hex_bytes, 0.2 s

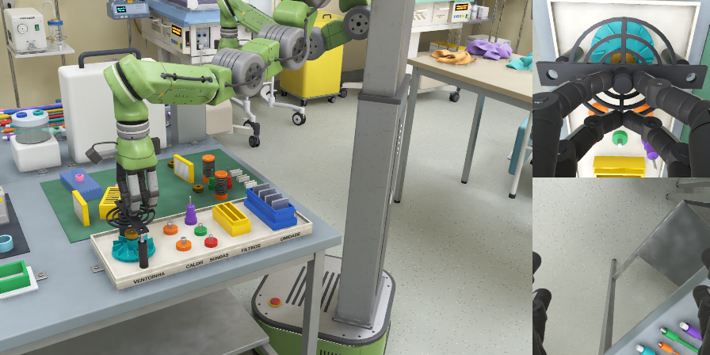R -114 533 1917, 0 100 0, -33 0 -94, 126, tips 18 -74 147, 18 74 147, -18 74 147, -18 -74 147. L -236 531 978, 0 100 0, -51 0 86, 13, tips 19 15 147, 18 -14 147, -18 -4 144, -18 8 144. Base. Camera 650, 1 43 90, 100 -3 0

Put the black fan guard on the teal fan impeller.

8008008008008008000008008008008008008008008008008008008007FF7FB8128047D2801FFF800800800800800800800800800800800800800800800
